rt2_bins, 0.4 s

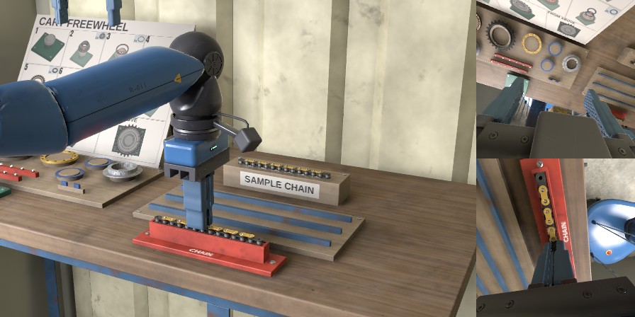R 362 -369 52, 1 -1 -100, -99 17 -1, 6. L 614 -66 294, 0 0 -100, 0 -100 0, 94. Base. Camera -433 -676 420, 91 29 -31, 30 -95 0

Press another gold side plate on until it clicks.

0 127 123 140 128 128 128 234 128 128 128 128 128 128 0 128 128 128
